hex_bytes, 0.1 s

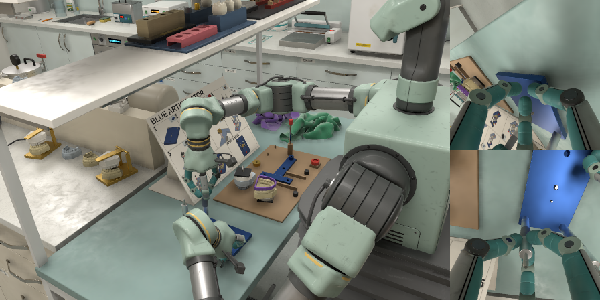R -97 658 951, 0 100 0, -79 0 -62, 9, tips 0 -12 145, 13 3 145, -8 9 145. L -30 729 810, 27 74 61, -31 67 -68, 11, tips 0 13 146, 12 -7 146, -12 -6 147. Base. Camera 763, -3 48 88, 100 6 0

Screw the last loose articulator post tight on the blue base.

7FB7FE8008017FF82CEDA8008008007F980C7FF8007F47FA800800800800800800D97800800800800800800800800800800800800
